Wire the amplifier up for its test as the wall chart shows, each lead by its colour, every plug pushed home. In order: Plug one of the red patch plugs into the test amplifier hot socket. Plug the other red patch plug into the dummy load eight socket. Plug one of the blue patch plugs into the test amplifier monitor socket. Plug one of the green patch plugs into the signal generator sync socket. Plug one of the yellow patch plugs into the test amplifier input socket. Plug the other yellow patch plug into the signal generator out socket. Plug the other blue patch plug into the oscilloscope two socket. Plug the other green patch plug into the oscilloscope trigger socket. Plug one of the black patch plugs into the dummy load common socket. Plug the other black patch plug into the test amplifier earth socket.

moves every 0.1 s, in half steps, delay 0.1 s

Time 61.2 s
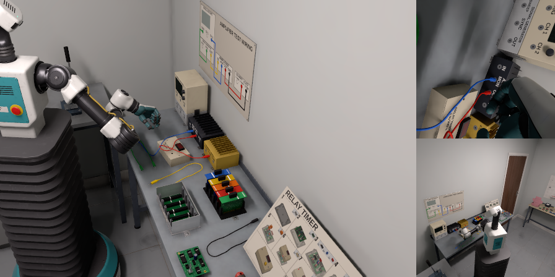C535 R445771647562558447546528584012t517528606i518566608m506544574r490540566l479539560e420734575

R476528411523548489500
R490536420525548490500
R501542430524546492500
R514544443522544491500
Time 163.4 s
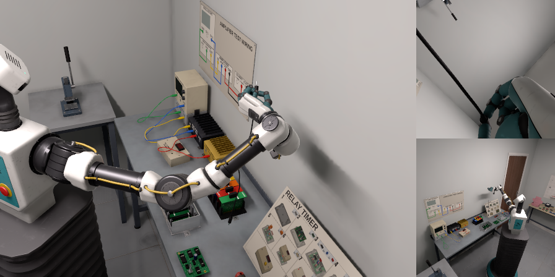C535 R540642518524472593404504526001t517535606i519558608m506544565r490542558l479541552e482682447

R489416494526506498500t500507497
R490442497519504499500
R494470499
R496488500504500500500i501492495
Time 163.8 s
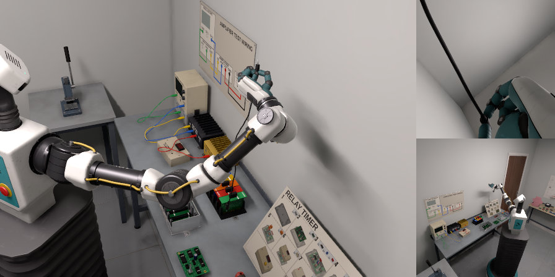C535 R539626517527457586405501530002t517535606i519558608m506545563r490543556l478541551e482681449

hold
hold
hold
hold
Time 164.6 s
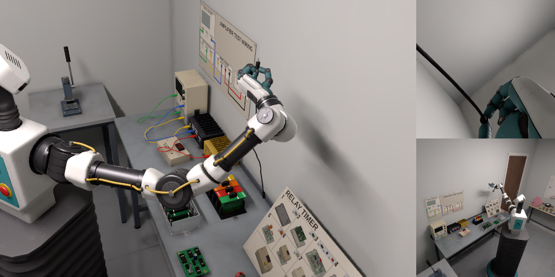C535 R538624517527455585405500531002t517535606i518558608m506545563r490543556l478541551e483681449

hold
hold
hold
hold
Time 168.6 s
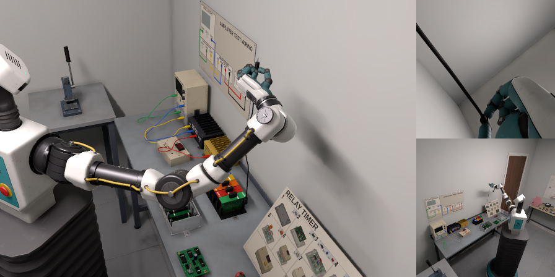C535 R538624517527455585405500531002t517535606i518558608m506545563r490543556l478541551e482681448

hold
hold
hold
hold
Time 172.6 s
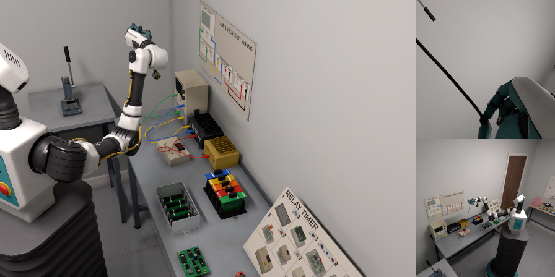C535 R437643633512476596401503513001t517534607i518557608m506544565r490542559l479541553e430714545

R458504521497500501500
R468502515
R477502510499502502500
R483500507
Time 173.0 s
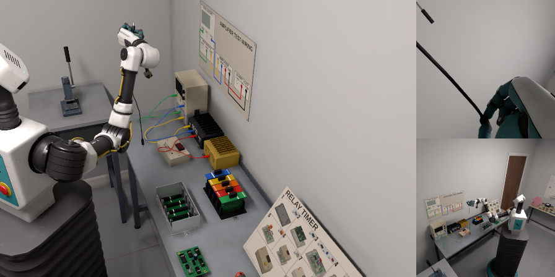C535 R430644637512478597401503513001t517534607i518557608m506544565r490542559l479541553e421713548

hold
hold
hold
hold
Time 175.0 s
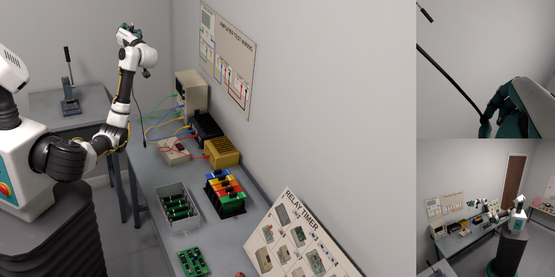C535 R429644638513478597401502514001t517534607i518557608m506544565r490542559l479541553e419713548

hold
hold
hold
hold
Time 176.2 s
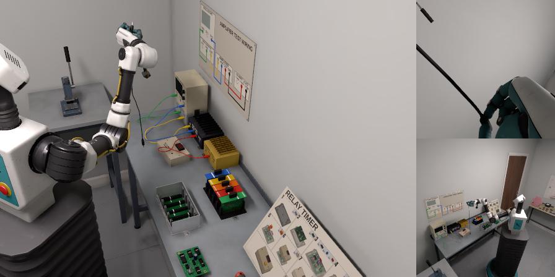C535 R429644638513478597401502514001t516534606i518558608m506544565r490542559l479541553e419713548

hold
hold
hold
hold
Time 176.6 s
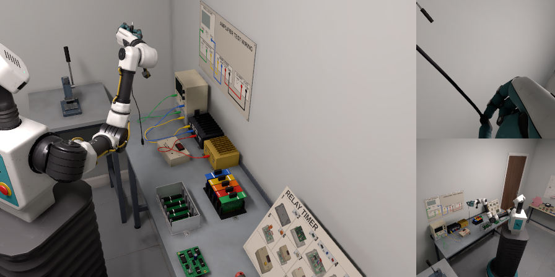C535 R429644638513478597401502514001t516534606i518558608m506544565r490542559l479541553e419713548

hold
hold
hold
hold
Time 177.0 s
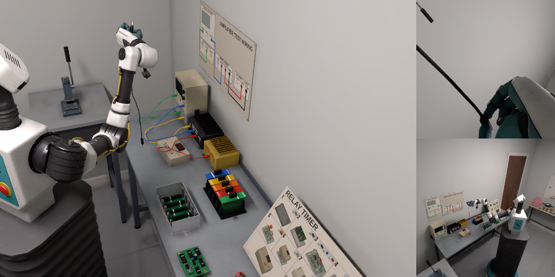C535 R429644638513478597401502514001t516535606i518558608m506544565r490542559l479541553e419713548

hold
hold
hold
hold
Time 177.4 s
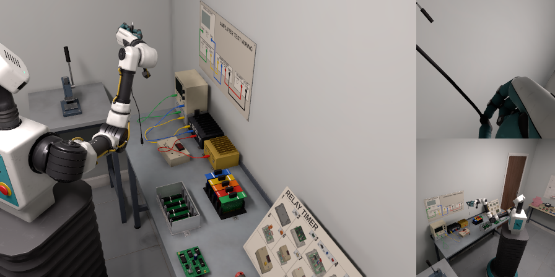C535 R429644638513478597401502514001t516535606i518558608m506544565r490542559l479541553e419713548

hold
hold
hold
hold
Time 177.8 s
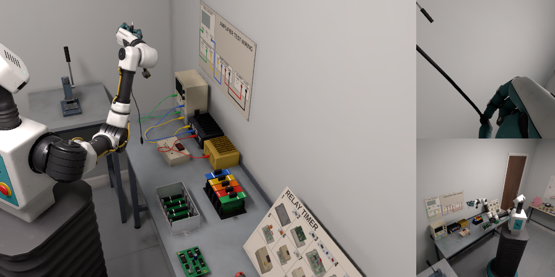C535 R429644638513478597401502514001t516535606i518558608m506544565r490542559l479541553e419713548

hold
hold
hold
hold
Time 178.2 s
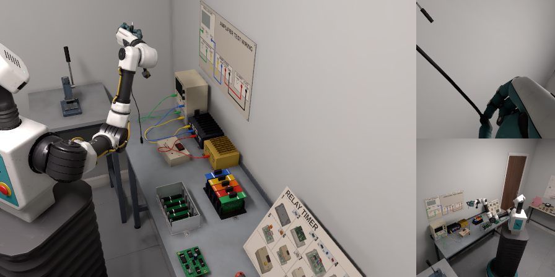C535 R429644638513478597401502514001t516535606i518558608m506544565r490542559l479541553e419713548

hold
hold
hold
hold
hold
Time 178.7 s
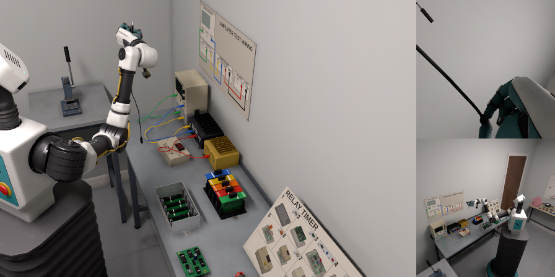C535 R429644638513478597401502514001t516535606i518558608m506544565r490542559l479541553e419713548

hold
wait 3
R496500498
R496508498497500501500
R496522498494500499500t501503499i501496497
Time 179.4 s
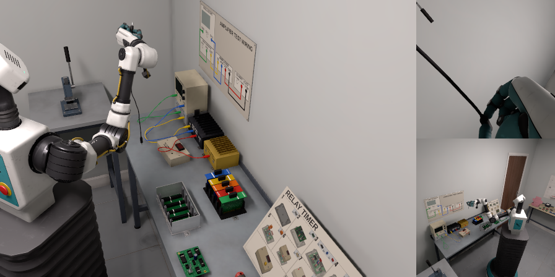C535 R429645638513478597401502514001t516535606i518558608m506544565r490542559l479541553e419713548

R497544496491498500500
R498564495487498500500
R500582491483498502500
R501588485481500501500
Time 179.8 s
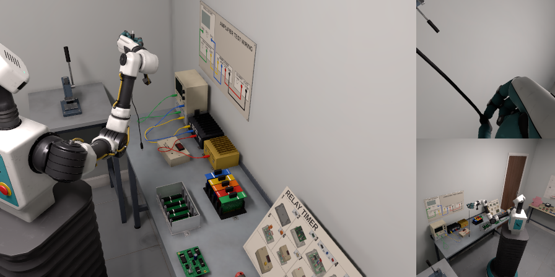C535 R429653637512483598401502513001t517534606i519557608m506544565r490542559l479541553e418717546

R506596476479500501500
R510596464479502498500
R518594448478504495500
R524586436477506492500
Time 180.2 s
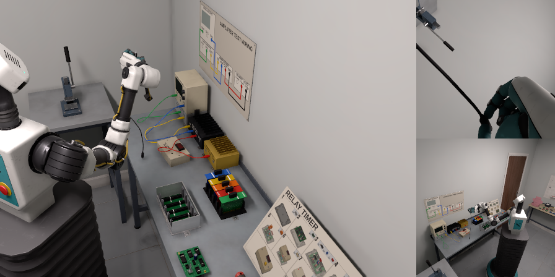C535 R431674632513498599401504513001t517534606i519557608m506544566r490542559l479541553e416727541

R530580425475508492500t500505498i501496498r500500499
R533576423473508491500i501495498m500501499r500500498l500500499
R534578425471510491500t500506497i501494497m500501498r500501498
R536580431468512492500t501507497l500501498
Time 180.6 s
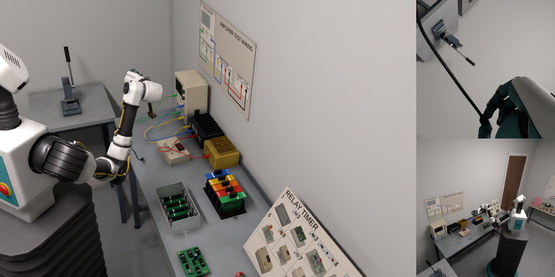C535 R438691618518513597402512517001t517534606i519557608m506545565r490542558l478541552e418737532

R538584436465512493500i501493496r500501499
R539584439462514496500m500500499
R544586442459516497500
R546586447457518500500
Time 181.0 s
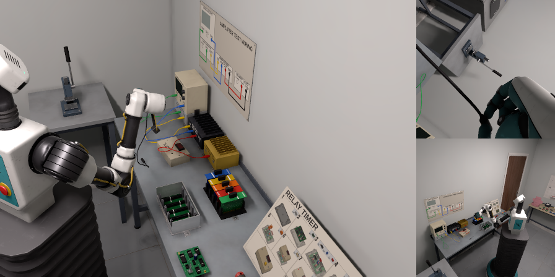C535 R446708605527534590404520521002t517534607i518557608m506545563r490543556l478542551e423744524

R548584455458520503500
R548582464461522505500
R556582475464526508500t500506497i501494497r500500499
R560586484466530509500t500504498i501496498
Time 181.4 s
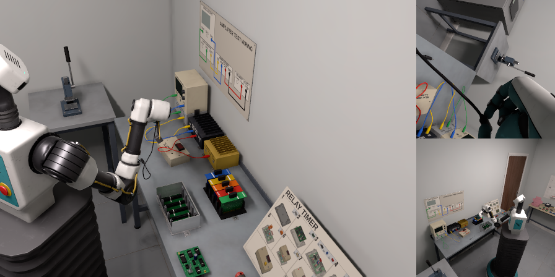C535 R457726597537557573407524528002t517534607i518557608m506545563r490543556l478542551e427747518

R566586494469534511500t500503498m500500501r500499501l500499501
R568588499474538511500t500504498m500500502
R570588505478540511500
R568590508482542509500t501505498i501495497m500499500
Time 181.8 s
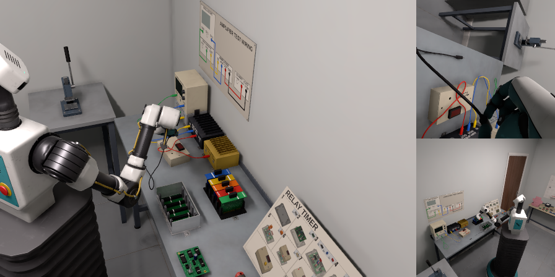C535 R470744595546573551413524544002t517534606i519557608m506545564r490542557l478541552e430748514

R565590518489542508500t501506497i501494497m500500499r499501499l501501500
R561590525495544506500t501507497
R557592534503544504500i501493496m500501499l500501499
R552592538508542502500
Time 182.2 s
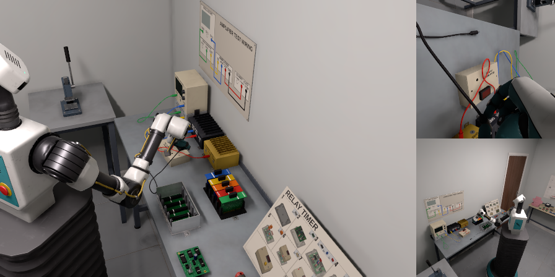C535 R484762597553579531427523565002t517534606i519557608m506545564r490543557l478542552e432748514

R547594540514540498500r500500499
R545592539518540496500
R540588536521538495500
R540580536522534493500
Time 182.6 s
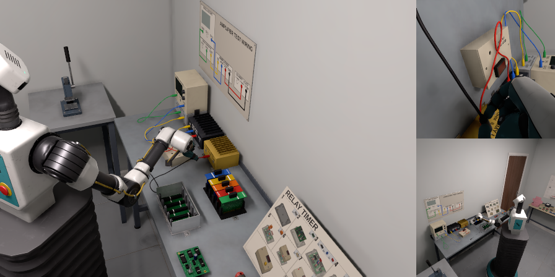C535 R494781604560577522448517584002t517534606i518557608m506545563r490543556l478542551e430748515

R539564534520526492500
R537548528514516494500
R530528520509508496500
R522514514
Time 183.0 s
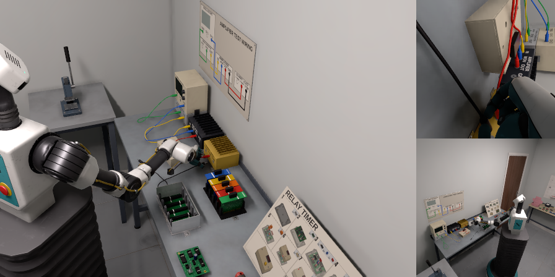C535 R502794610566573519462510592002t517534606i518557608m506545563r490543556l478542551e431745519

R510502507
Rt501505498i501495498m500500499
Rt501504498i501497498m500499500
Rm500499501r500500501l501499501
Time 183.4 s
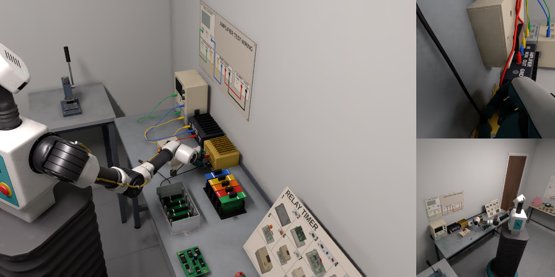C535 R505795611566572520463509592002t517534606i519557608m506545563r490543556l478542551e433742521

Rm500499502r500499502l501499502
Rm500500502
hold
R497496501
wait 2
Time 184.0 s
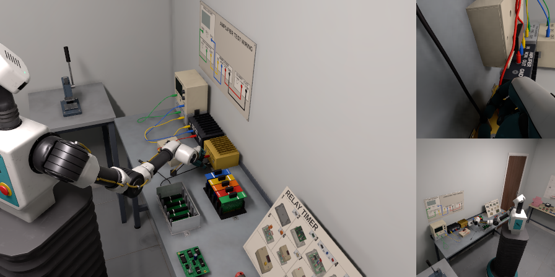C535 R505795611566572520463509592002t517534606i519557608m506545565r490542558l478541553e433742521

R498496499
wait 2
R502492501500504500500
R508490502499508502500
R513486505498512504500
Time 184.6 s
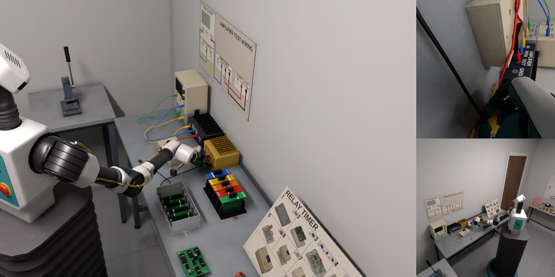C535 R505795612567572519464509593002t517534606i519557608m506545565r490542558l478541553e433742521

R513488505498512504500
R513490505499508502500
R510494503
R508494502
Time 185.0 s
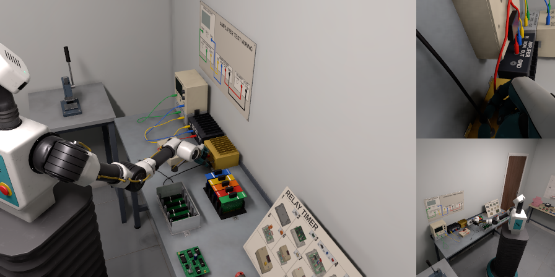C535 R508794613566574514470509595002t517534606i519557608m506545565r490542558l478541553e435738524

R504496500
R504494500i500496499m500500501r500500501
Rt500505498i500495498r500501500
R502494501m500500499r500501499l500500499
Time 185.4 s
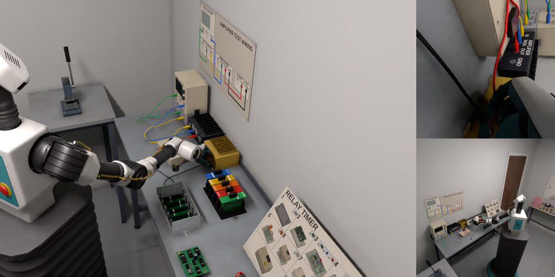C535 R509794613566574514470509595001t518534606i519557608m506545566r490542558l478541553e436737526

Rm500500498r500501498
Rt500503499i501497499m500500499r500500499
Rr500499501l501500501
Rm500500501
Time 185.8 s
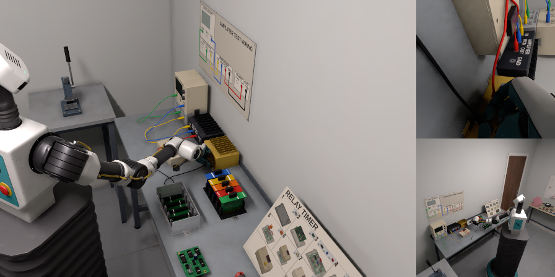C535 R510794613566574514470509595000t518535606i519556608m507545564r490543557l478541552e436736526

R498494499t500505498i501495498
R502488501t500507496i501493496r500500499
R504486502m500500499r500501498l500501499
R505488503t501508496i501493496m500500498
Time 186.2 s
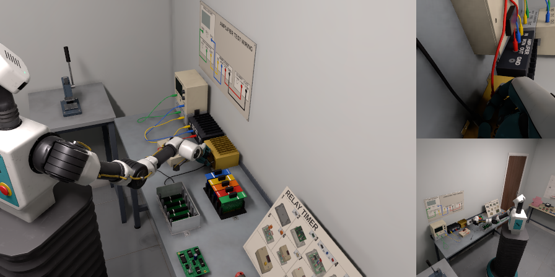C535 R510793613566574514470509595000t518539604i520553606m507545565r490542558l479541553e436736526

R502496501t501506498i501495498l500501499
R502496501t500501503i500499503m500499510r500498509l501497508
Rt499501502
Rt500503501
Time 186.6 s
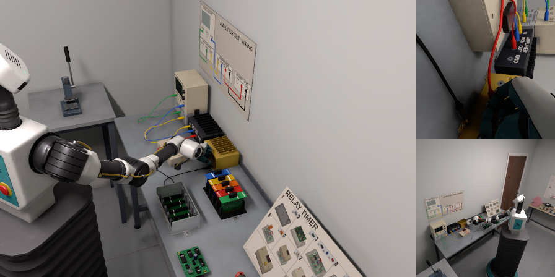C535 R511792614566574514470509595000t518540605i520551606m507544565r490542558l478541553e437735527

Rt500505497i500495497r500500502l500500501
Rt501506497i501494496m500500499r500500499
R493496496t501500498i500500498m500500499r500500499
R489496494t500494500i499508499m499500500r500500501
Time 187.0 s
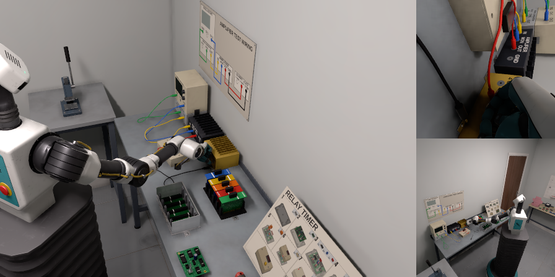C535 R511792614566574514470509595000t517541606i519551608m507543574r490541565l479539559e437734527

R485496494t500490501i498512500m500500501l500500501
R483500493503500499500t500490501i498511501
R482508495509502500500t500494500m500500501
R485518494515504501500
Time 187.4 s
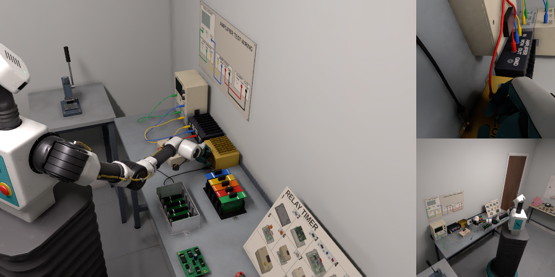C535 R509792613566573515470508595007t517531607i518563608m507543574r490541566l478539560e436737525

R487526495519504503500
R490528497518502500500
R495534497513502500500
R496536498
